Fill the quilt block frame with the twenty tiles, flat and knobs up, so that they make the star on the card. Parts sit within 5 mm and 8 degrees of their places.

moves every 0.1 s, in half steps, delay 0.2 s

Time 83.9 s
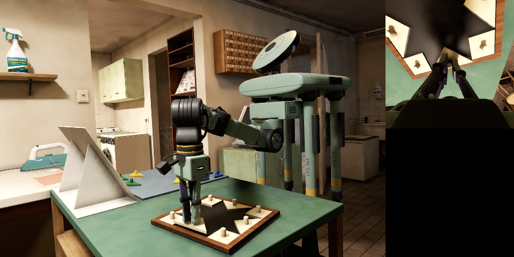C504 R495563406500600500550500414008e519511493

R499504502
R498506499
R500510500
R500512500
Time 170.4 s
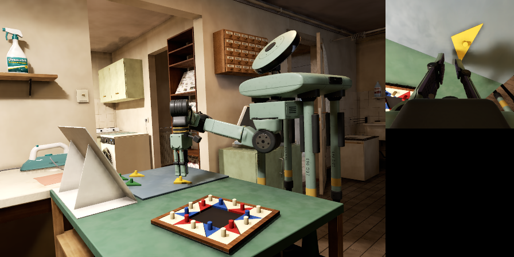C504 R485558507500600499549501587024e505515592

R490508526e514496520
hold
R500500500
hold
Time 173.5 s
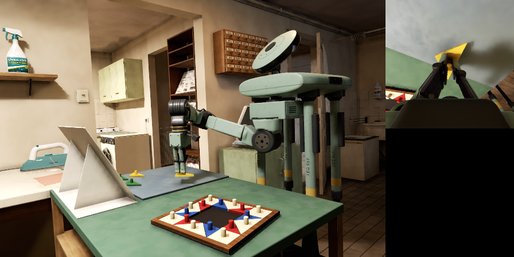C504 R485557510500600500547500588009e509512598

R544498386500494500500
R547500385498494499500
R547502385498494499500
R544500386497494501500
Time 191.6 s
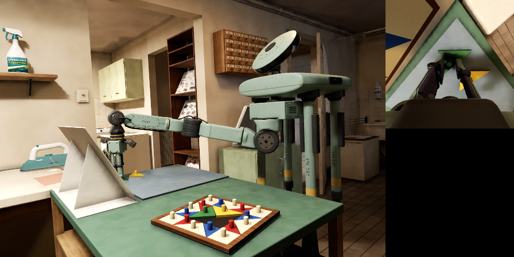C504 R412565544500600500515500599024e496520572

hold
R500500500500500500476
hold
hold
hold
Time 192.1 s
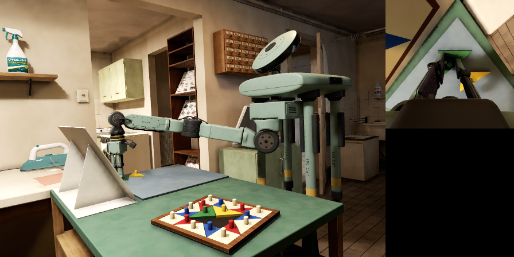C504 R412566544500600500515500599021e496521572

hold
hold
hold
hold
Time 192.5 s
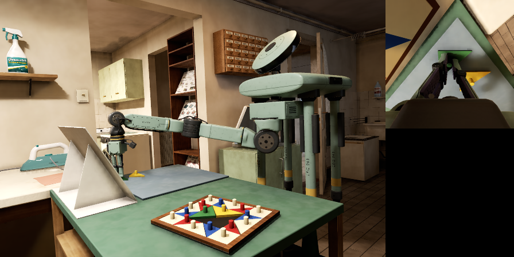C504 R412566544500600500515500599009e496521572

R500498500
R500482500
R501464498
R505460491500508500500
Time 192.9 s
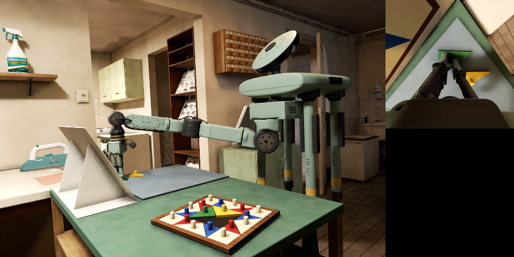C504 R412566544500600500515500599009e496521572

R515466482500516500500
R530478464501522498500
R548488445501526498500
R565494422500528500500
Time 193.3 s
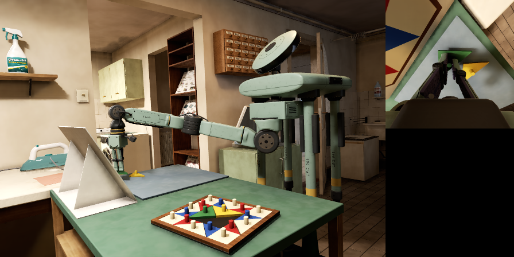C504 R414558541499600500523500597008e497517571

R576496411498528499500
R583498403499528497500
R583500403499528497500
R581500402498528499500
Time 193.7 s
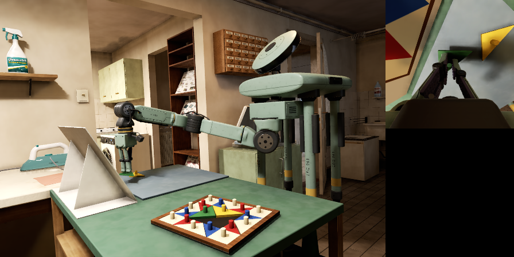C504 R430557521499600501544500590008e499515577

R584500399498528499500
R584500399499528497500
R584500399499528497500e497480463
R582500400500528500500e496480454
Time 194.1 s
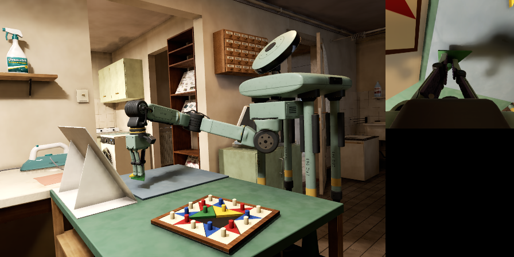C504 R445557503499600501560500580008e499513575

R584500401500528500500
R583500403498528499500
R584500401498530499500
R584500401498528499500
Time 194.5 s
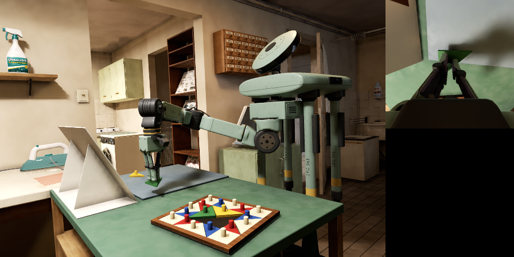C504 R465557480499600501576500564008e497509562

R581498402499528497500
R584498401498528499500
R584500401500528500500
R584500401500528500500
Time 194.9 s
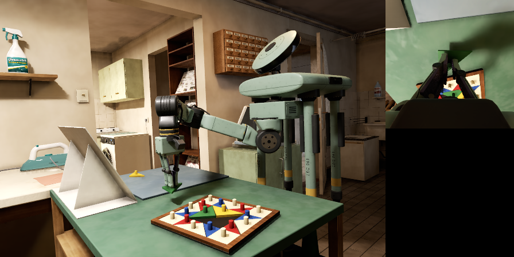C504 R482557458500600500588500547008e498506547

R582500400500528500500
R581500402498528499500
R582500405497528501500
R578504409497528501500
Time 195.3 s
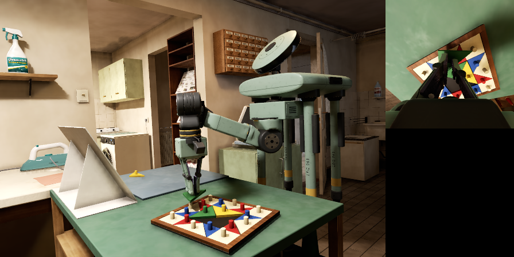C504 R498557440500600501595499530008e501505532

R572506416498528499500
R554510435498524499500
R536512456500520500500
R517508478
